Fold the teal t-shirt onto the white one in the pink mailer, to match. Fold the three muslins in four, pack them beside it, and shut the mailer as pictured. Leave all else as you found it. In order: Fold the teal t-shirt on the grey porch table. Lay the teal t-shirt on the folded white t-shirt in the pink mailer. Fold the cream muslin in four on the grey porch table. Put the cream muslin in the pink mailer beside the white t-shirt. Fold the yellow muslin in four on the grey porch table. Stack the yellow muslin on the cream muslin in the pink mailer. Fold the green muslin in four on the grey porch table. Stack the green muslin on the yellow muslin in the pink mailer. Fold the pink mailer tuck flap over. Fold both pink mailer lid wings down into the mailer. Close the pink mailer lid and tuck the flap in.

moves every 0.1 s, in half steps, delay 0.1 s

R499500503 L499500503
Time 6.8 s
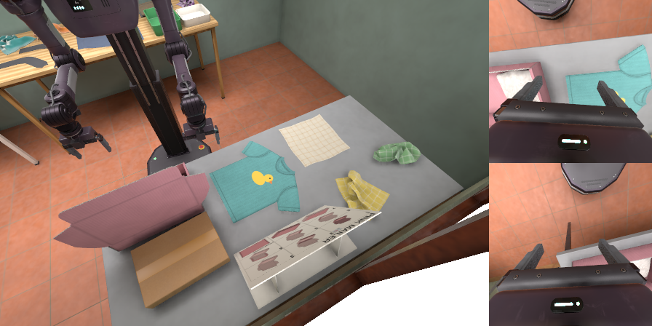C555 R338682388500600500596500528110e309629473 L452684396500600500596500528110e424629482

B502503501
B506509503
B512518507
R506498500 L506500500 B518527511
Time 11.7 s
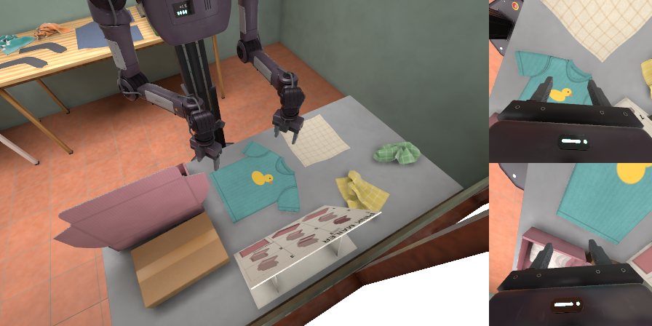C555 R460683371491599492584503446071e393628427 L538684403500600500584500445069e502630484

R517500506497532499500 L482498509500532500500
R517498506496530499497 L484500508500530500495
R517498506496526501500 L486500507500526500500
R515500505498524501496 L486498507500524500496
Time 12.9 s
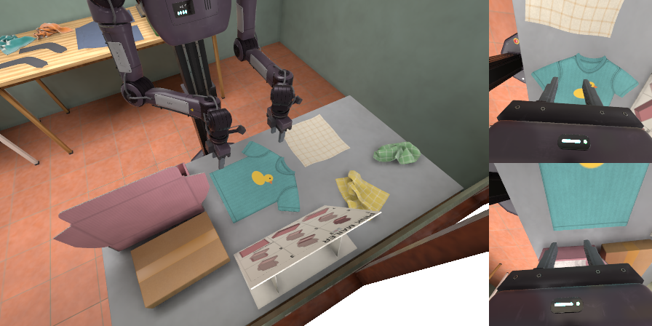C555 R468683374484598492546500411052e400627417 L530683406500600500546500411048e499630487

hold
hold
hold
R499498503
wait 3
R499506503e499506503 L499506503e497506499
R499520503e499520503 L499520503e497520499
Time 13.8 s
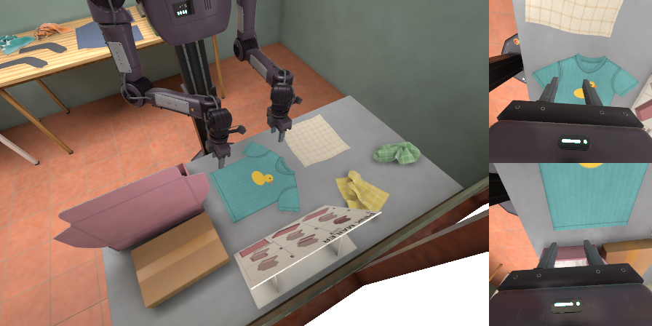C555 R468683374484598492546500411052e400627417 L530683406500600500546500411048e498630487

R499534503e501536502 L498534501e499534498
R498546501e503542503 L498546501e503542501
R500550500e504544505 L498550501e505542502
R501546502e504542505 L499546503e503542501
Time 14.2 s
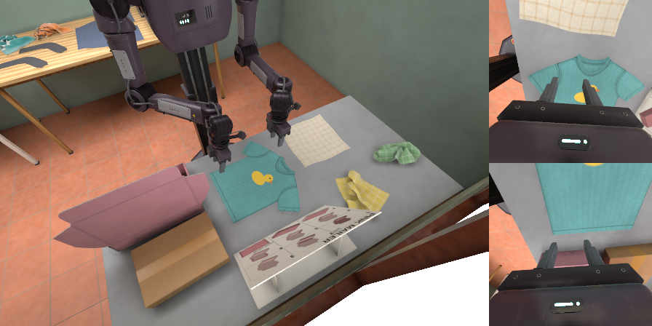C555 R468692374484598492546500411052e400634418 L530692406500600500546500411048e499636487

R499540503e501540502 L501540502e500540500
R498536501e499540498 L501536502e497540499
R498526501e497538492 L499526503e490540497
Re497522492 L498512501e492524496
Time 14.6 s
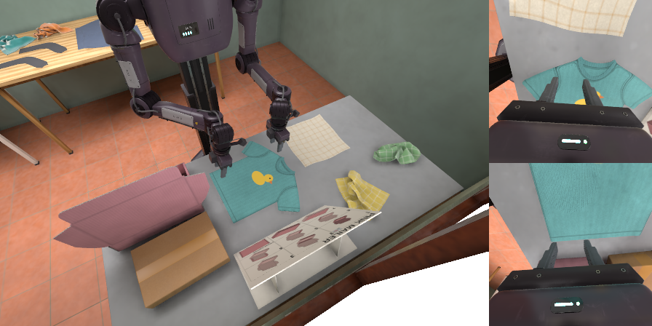C555 R468701374484598492546500411052e401643418 L530701406500600500546500411048e499645488

Le497506497
hold
L499500503
hold
R498506501 L498504501
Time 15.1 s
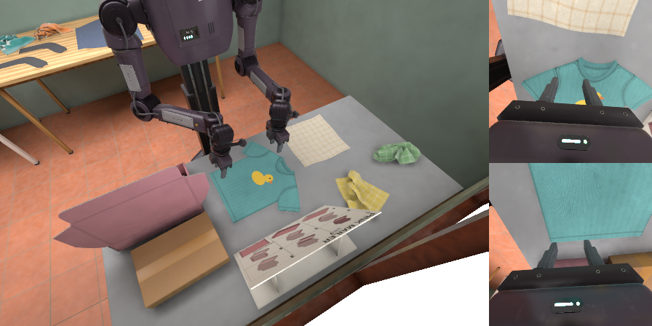C555 R468702374484598492546500411052e400646417 L530702406500600500546500411048e498648487

R486526497 L496524501
R475544494 L495544504
R474552493 L496552506
R476550494 L495550504
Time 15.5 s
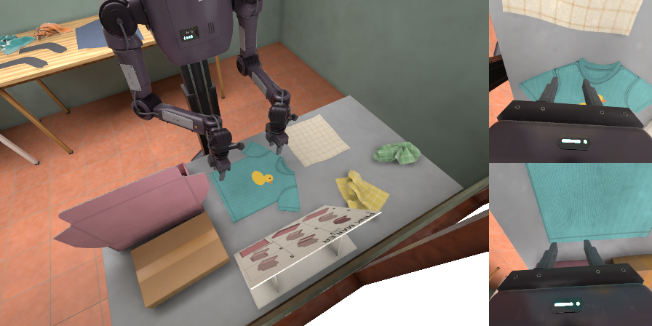C555 R466707373484598492546500411052e400647421 L529707406500600500546500411048e501648489

R484542497 L497540503
R493530498 L499530503
R497522499 L499524503
R497518499 L499520503
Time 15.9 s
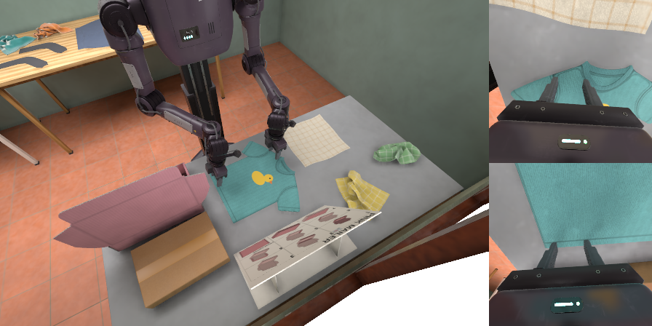C555 R462716372484598492546500411052e402648426 L529716406500600500546500411048e507648490

R498514501 L501514502
R499508503 L500508500
R498504501 L498504501
hold
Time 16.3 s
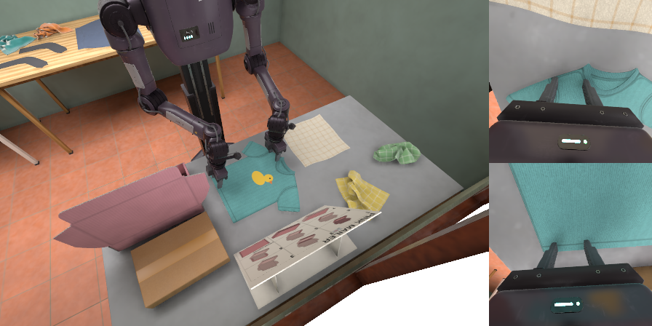C555 R462720372484598492546500411052e403648428 L529720407500600500546500411048e509648490

L498500501
hold
hold
R498502501 L498502501
R498504501
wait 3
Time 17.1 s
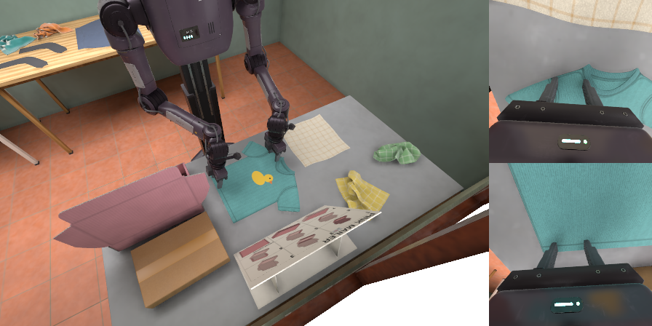C555 R462720372484598492546500411052e403648428 L529720406500600500546500411048e509648490

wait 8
R499506503 L498504501
hold
L499504503
hold
hold
R498506501500500500492 L499504503501500502492
hold
R498506501500500500492
hold
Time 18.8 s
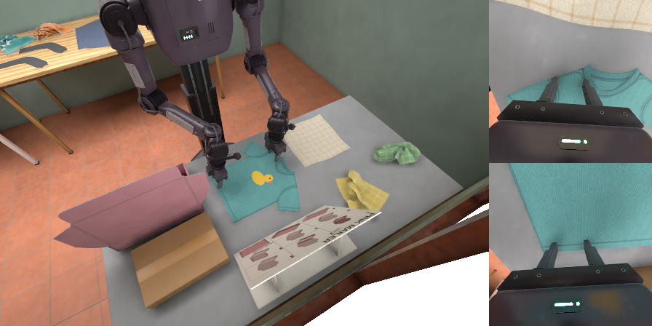C555 R462720372484598492546500411052e403648428 L529720406500600500546500411048e509648490

hold
hold
L499504503
hold
R499506503500500500493 L499504503502500499495
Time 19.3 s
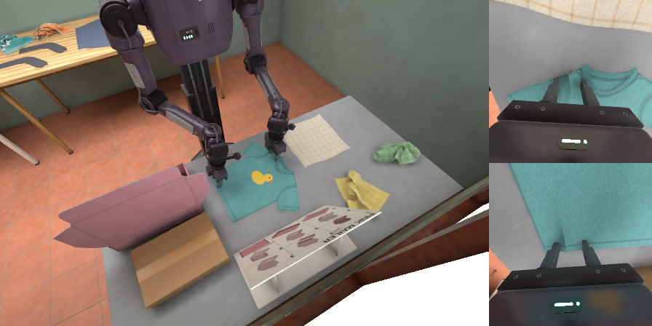C555 R462720372484598492546500411044e404648428 L529720406500600500546500411040e509648490

hold
hold
R499506503500500500504
hold
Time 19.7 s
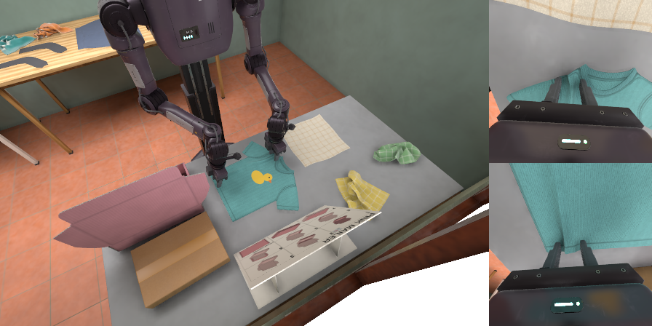C555 R462720372485598492546500411038e404648428 L529720406500600500546500411035e509648490

hold
R497506503500500500493 L499504503500500500493
hold
hold
hold
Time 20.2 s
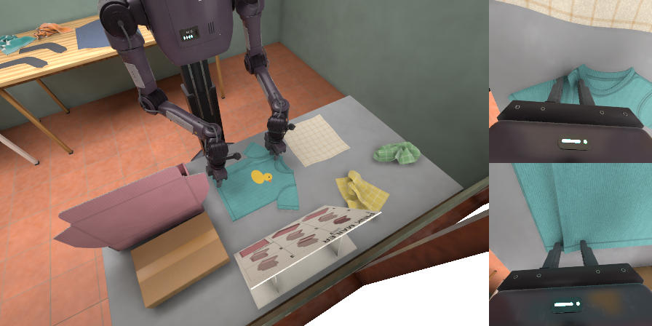C555 R462720372485599492546500411038e404648428 L529720406500600500546499411028e509648490

hold
hold
R498506501500498500494 L499504503500500500494
hold
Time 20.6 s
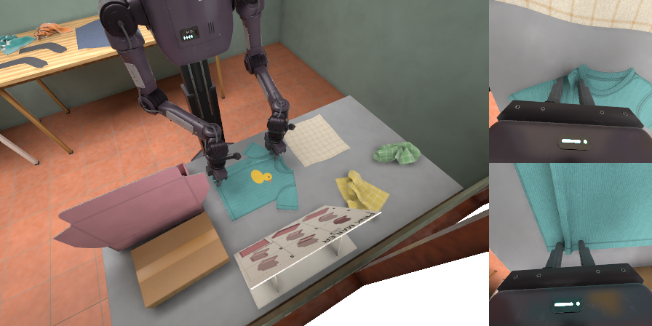C555 R462720372485599492546500411031e403648428 L529720406500600500546499411028e509648490

hold
hold
hold
hold
R497506503501500502493 L499504504503500501494
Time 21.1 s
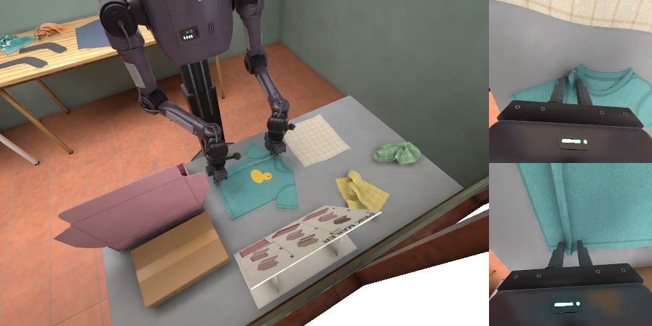C555 R462720372485599492546500411025e404648428 L529720406500600499546499411023e509648490

hold
L499504503
hold
hold
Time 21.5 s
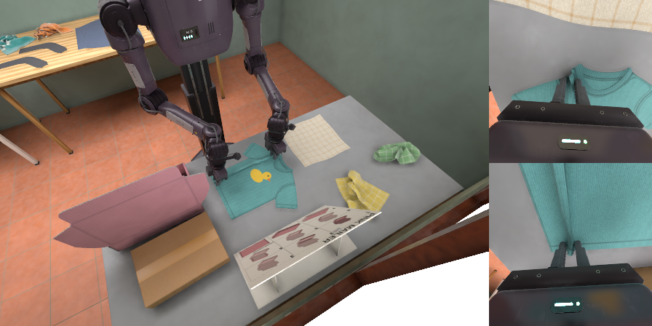C555 R462720372485599492546500411018e404648428 L529720406500600500546500411017e509648490

hold
R499506503500500500493 L499504503500500500494
hold
hold
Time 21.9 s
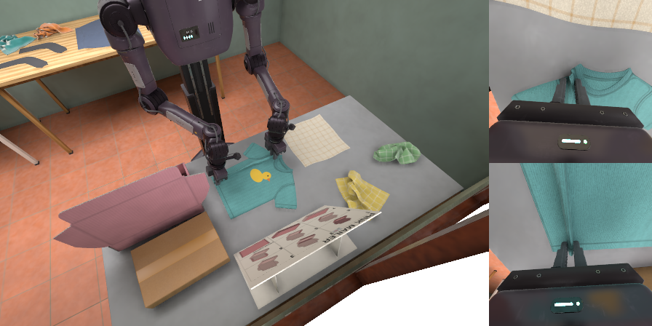C555 R462720372485599492546500411012e404648428 L529720406500600500546500411017e509648490

hold
hold
hold
R497506503500500500496 L499504503500500500496
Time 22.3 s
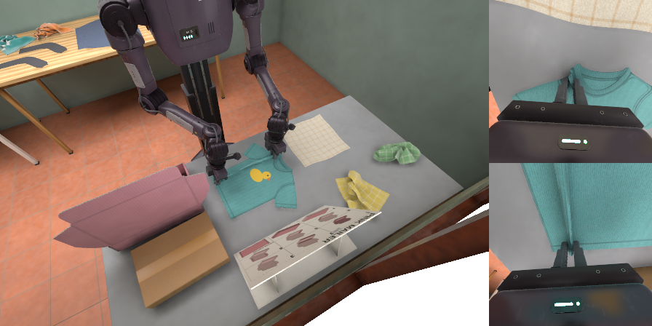C555 R462720372485599492546500411012e404648428 L529720406500600500546500411011e509648490

hold
L499504504502500499503
hold
hold
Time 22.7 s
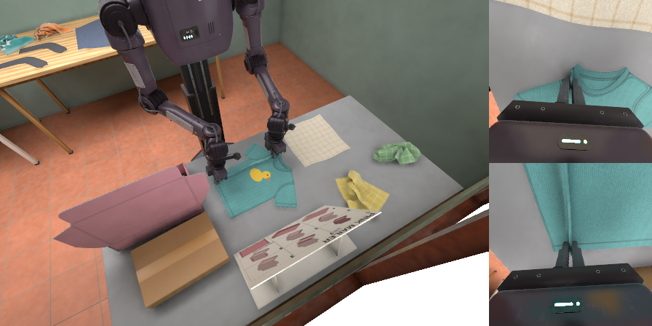C555 R462720372485599492546500411006e404648428 L529720406500600500546500411005e509648490

hold
L499504503500500500495
hold
hold
hold
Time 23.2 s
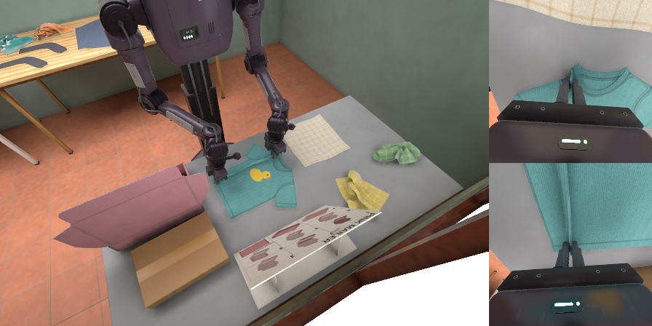C555 R462720372485599492546500411006e404648428 L529720406500600500546500411007e509648490

hold
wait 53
R499494498498500501500 L502492499
R501482496 L503478497498500501500
R504468492497500499495 L504468492496500499500
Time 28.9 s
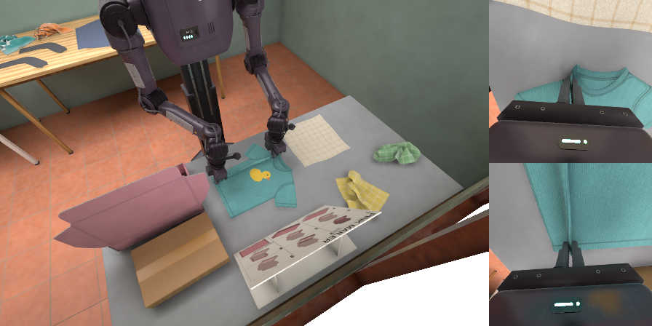C555 R462719372485599492546500411006e403648428 L529720406500600500546500411004e509648490

R505462492497500497500 L505462492497500497500
R507462491495500498500 L505460492497502497500
R507462489495500498500 L507460489495502498500
R506462487494500496500 L509462488495500498500
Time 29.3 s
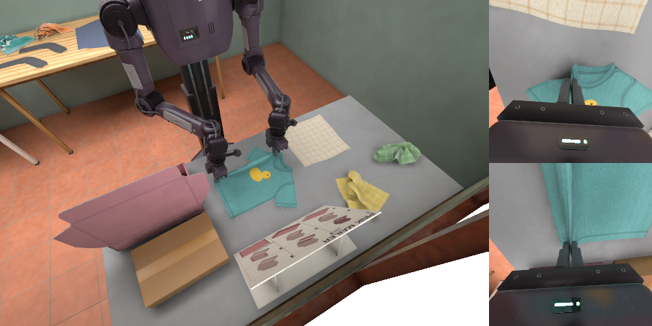C555 R463712370486598489546496411004e401648424 L530712404501600497545497411004e506648489

R508462486492500496500 L509464488494500496500
R508462486492500496500 L508462486492500496500
R509462484492500495500 L509460484490500495500
R511460483490500495500 L510460481490500495500
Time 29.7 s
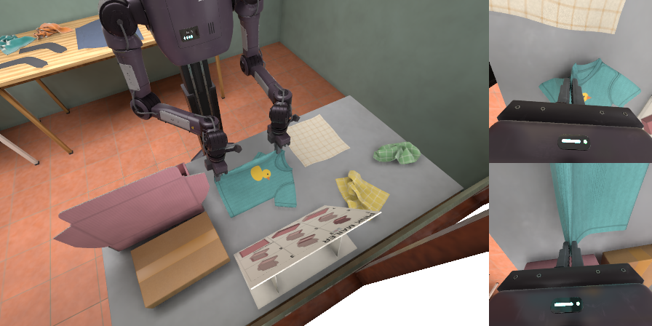C555 R465704366489598484546491411004e398647420 L532703401504600492545491411004e504649488

R511460483490500495500 L513460483490500495500
R510462481490500495500 L513462483490500495500
R508464482490500495500 L511464483489500493500
R508468486490500495500 L510468486490500495500
